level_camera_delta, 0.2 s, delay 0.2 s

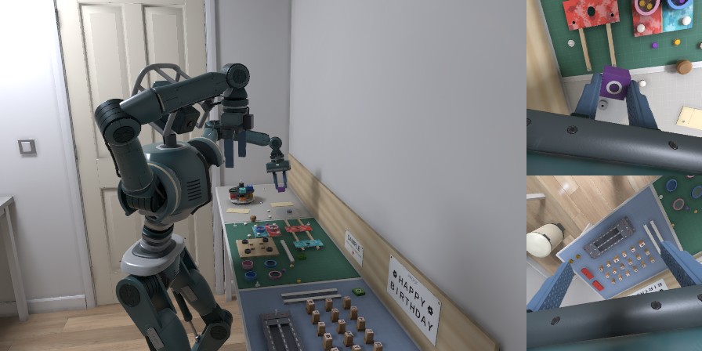R -72 238 1007, 0 100 0, 21 0 98, 110. L 85 568 1798, 13 97 -20, -97 17 19, 31. Base. Camera 1551, 0 27 96, 100 0 0

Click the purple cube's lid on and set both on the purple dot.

R499500500500500500500 L499500500500500500469 B461562590
